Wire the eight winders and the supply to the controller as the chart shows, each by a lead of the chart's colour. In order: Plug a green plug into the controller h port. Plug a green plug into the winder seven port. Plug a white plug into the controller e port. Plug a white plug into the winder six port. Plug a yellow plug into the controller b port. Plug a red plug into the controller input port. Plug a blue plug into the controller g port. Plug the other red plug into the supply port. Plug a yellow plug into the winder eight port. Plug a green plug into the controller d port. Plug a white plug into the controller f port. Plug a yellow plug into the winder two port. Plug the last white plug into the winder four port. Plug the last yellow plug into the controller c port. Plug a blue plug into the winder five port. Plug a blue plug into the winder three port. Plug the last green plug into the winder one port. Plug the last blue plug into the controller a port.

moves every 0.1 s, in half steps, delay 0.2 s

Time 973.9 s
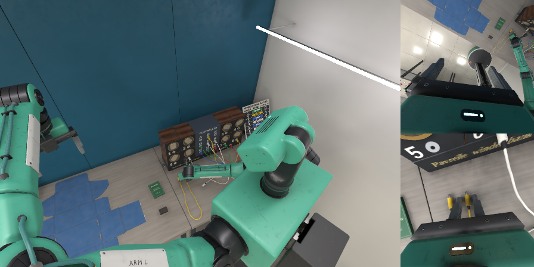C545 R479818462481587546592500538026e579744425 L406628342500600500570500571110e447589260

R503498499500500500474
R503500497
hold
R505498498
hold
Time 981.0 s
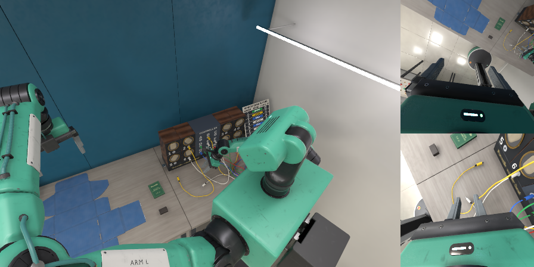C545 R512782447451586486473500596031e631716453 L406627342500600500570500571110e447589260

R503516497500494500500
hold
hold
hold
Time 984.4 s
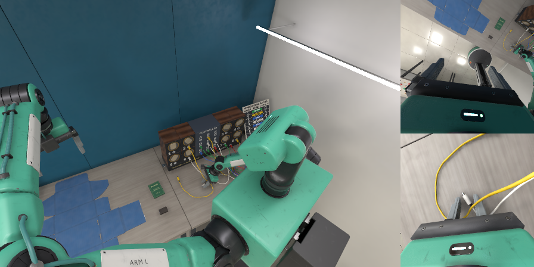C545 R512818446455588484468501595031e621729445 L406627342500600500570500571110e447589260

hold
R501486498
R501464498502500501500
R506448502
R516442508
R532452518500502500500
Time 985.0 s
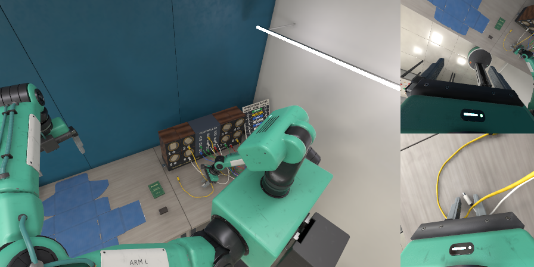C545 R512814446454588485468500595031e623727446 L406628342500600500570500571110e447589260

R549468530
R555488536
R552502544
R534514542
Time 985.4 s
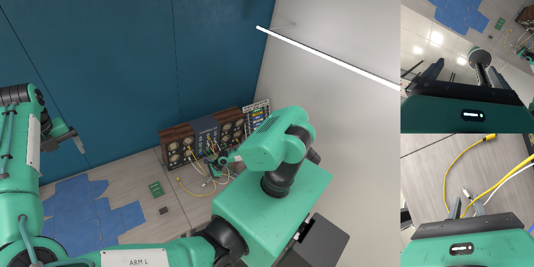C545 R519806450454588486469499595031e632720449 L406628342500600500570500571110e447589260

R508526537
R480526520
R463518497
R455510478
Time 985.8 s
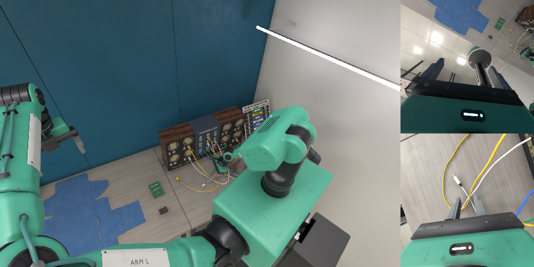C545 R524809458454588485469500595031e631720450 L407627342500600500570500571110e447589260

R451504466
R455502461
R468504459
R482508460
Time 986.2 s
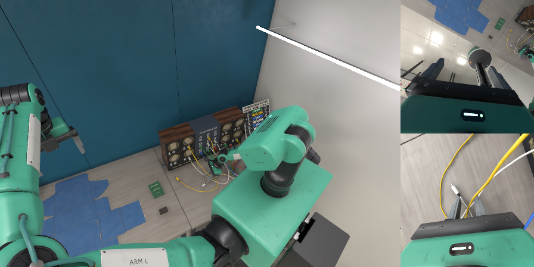C545 R515812454454588485469500595031e623725448 L406627342500600500570500571110e447589260

R499508466
R509512475
R508518488e496504499
R506520496
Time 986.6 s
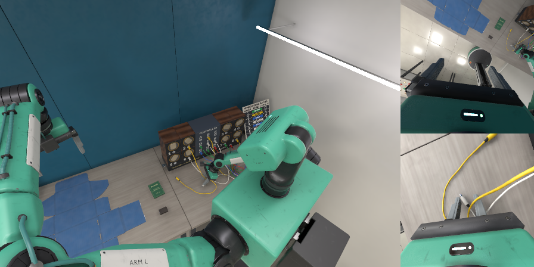C545 R511814447454588485469500595031e622728446 L406628342500600500570500571110e447589260

R503518499
R501512498
R501504498
hold
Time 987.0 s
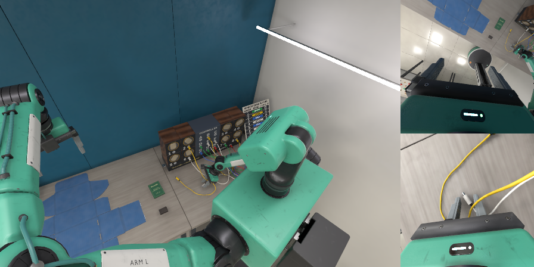C545 R512818446454588485469500595031e621729445 L406627342500600500570500571110e447589260

hold
hold
R509482503
R520462505
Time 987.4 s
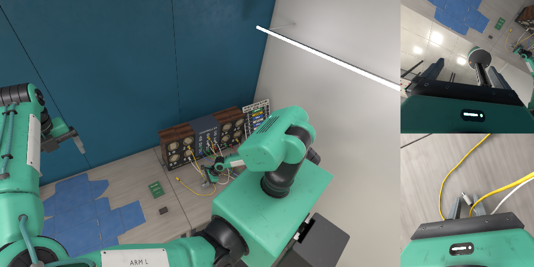C545 R512818446454588485469500595031e621729445 L406627342500600500570500571110e447589260

R531442509
R536432511
R540426512
R538428511
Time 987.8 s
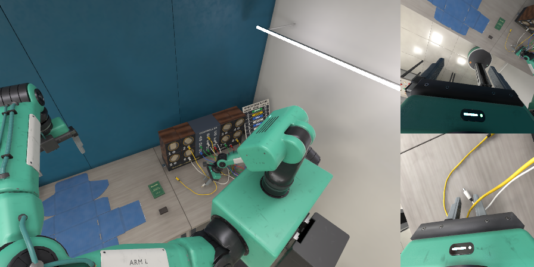C545 R517808448454588486469499595031e629723449 L406627342500600500570500571110e447589260

R531442509
R521460505
R510480501
hold
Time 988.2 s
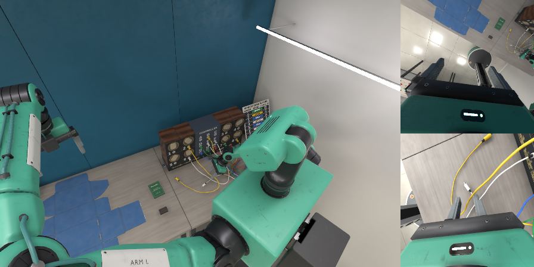C545 R524796449454588486469499595031e637715452 L406627342500600500570500571110e447589260

R501498498
hold
hold
hold
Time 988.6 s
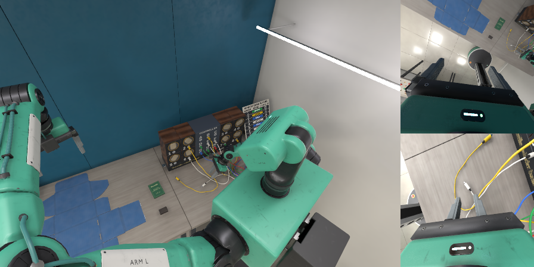C545 R524795450454588485469500595031e637714452 L406628342500600500570500571110e447589260

hold
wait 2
R477498492
R455500484
R442516477
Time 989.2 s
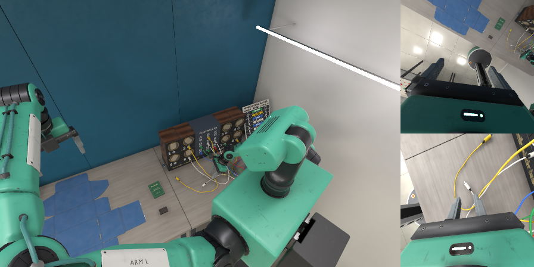C545 R524795450454588486469500595031e636715452 L406627342500600500570500571110e447589260

R448536479499498502500
R467558486
R489570496
R504570501
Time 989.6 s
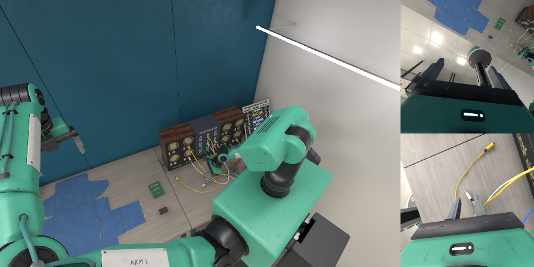C545 R512800446454587485468500595031e626723449 L406628342500600500570500571110e447589260

R508562503
R506544502
R503530499
R501518498
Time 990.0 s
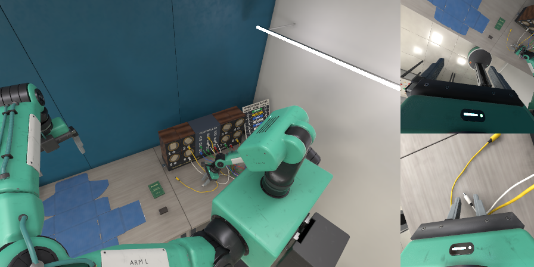C545 R512814446454587484468500595031e623728446 L406627342500600500570500571110e447589260

R503512499
hold
R503500499
hold
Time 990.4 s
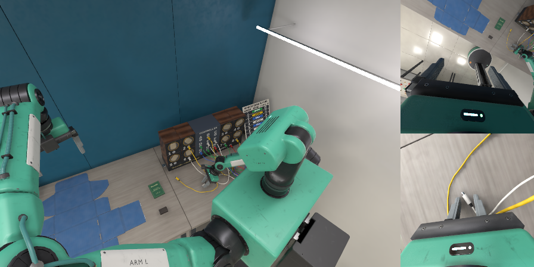C545 R512818446454587485468500595031e622729445 L406628342500600500570500571110e447589260

hold
R499500497500502500469
hold
R499500497500500500500
hold
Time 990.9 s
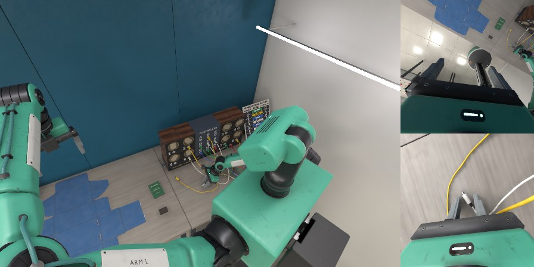C545 R512818446454587485469500595019e621729445 L406627342500600500570500571110e447589260

hold
hold
hold
hold
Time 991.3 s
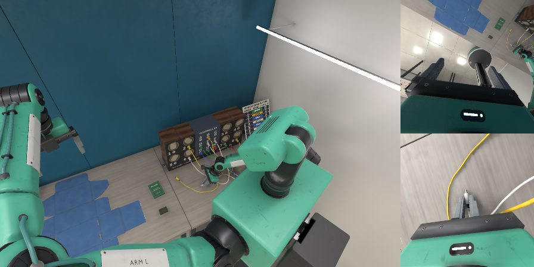C545 R512818446454587485469500595011e621729445 L406627342500600500570500571110e447589260

R502476501
R503448499500502500500
R509418499500508500500
R520404497500516500500
R534398493500522500500
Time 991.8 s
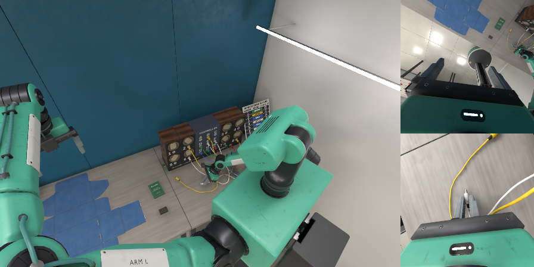C545 R513809446453587486471500596011e625726447 L406628342500600500570500571110e447589260

R548404491500524500500
R561410496501526498500
R570420501501528498500
R579432515498532499500
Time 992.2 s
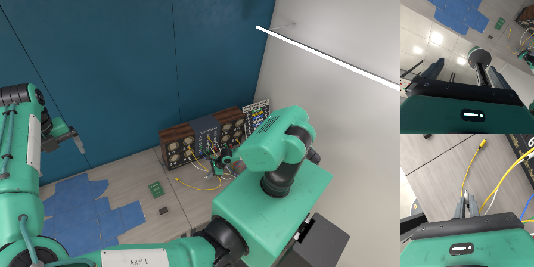C545 R522789445452588495488499599011e639717449 L406627342500600500570500571110e447589260

R588444533498534499500
R589458548500534500500
R588468557500534500500
R587478560501536498500
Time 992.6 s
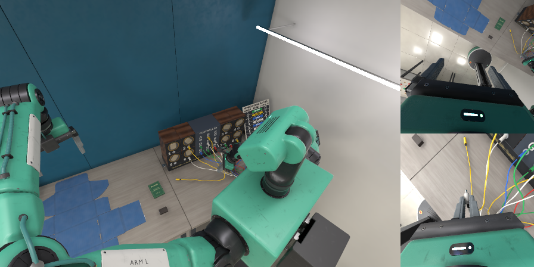C545 R539777451452588506511500599011e655703449 L406627342500600500570500571110e447589260

R585482564501536498500
R580486567501536498500
R580486569501536498500
R576486572501536498500
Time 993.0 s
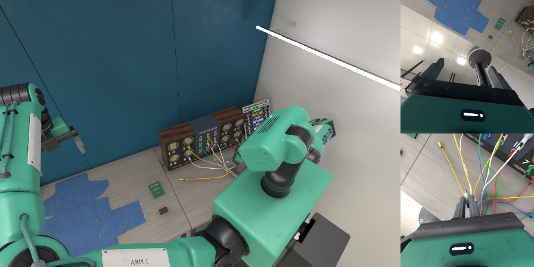C545 R557774464456588517536500593011e665686449 L406627342500600500570500571110e447589260

R575488575500536500500
R573490581500536500500
R567492585501534498500
R563494590501534498500
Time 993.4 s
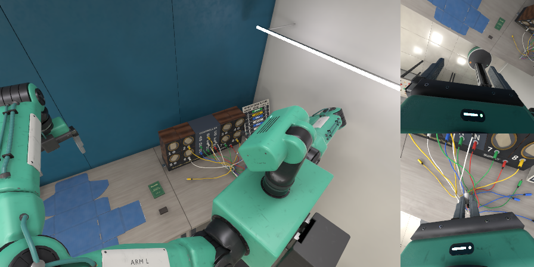C545 R572772480462588528559500581011e669670450 L406627342500600500570500571110e447589260

R560496593501532498500
R556496598500530500500
R545498601500530500500
R522502601501526498500
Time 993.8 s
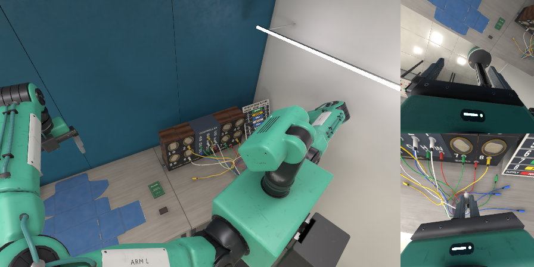C545 R585771499470589535576500565011e669664451 L406627342500600500570500571110e447589260

R494508600501524498500
R474510591501518498500e468600506
R464510577500514500500
R467504556
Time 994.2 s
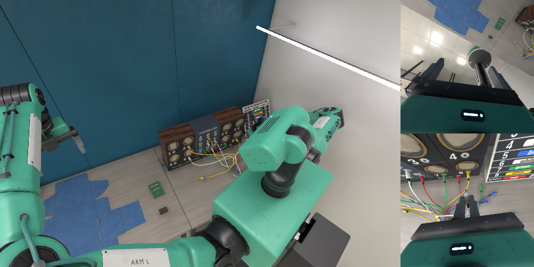C545 R586773520477589539586500551011e666679451 L407627342500600500570500571110e447589260

R480502533
R491498514503500499500
hold
hold
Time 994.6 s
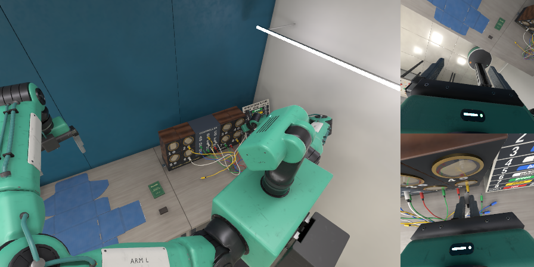C545 R581774529478589540588500548011e660688452 L406627342500600500570500571110e447589260

hold
R493498508
R486498521502500501500
R486498523
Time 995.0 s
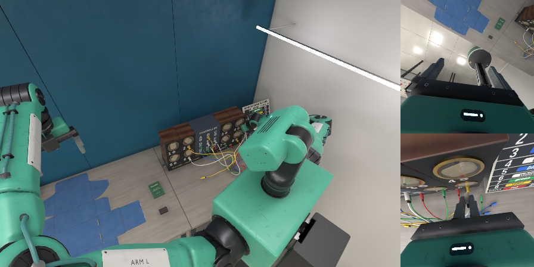C545 R581774529478589540588500548011e660689452 L407627342500600500570500571110e447589260

R489498519
R491498514
R492496512
R493496513
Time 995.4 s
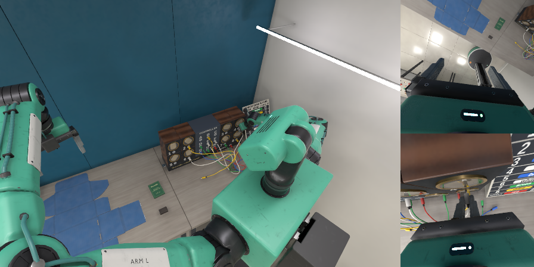C545 R578774534478589540588500548011e656693453 L406627342500600500570500571110e447589260

R493496514
R492498516
R491498518
R492498516
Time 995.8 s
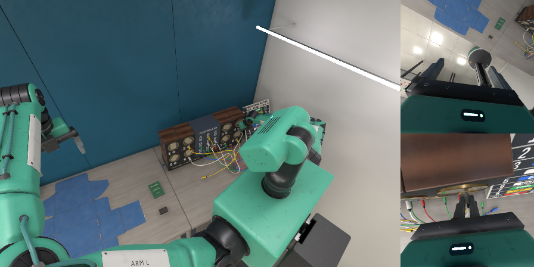C545 R577774535479589539588500548011e654695454 L407627342500600500570500571110e447589260

hold
R498498506
R499498502
R501498498
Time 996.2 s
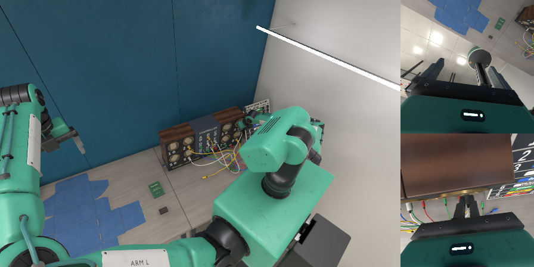C545 R577774536479589539588500548011e653695454 L407627342500600500570500571110e447589260

R501496496
R501496496
hold
hold
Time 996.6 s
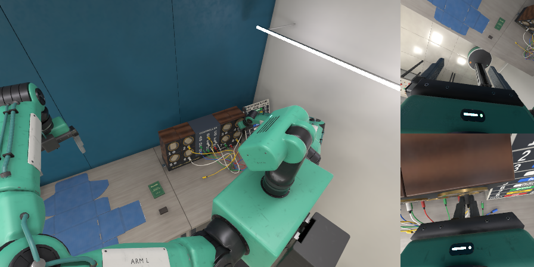C545 R577774536478589540588500548011e654694454 L406627342500600499570500571110e447589260

hold
R501496496500500500520
hold
hold
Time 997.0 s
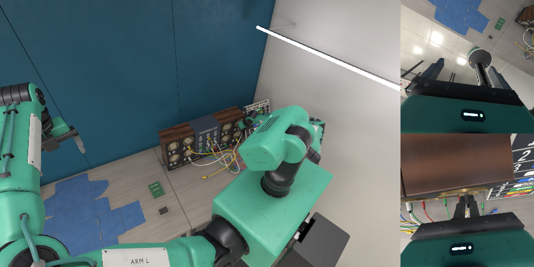C545 R577774536478589540588500548012e654694454 L406627342500600500570500571110e447589260

R501498496
R501496496
R505478487
R507456475
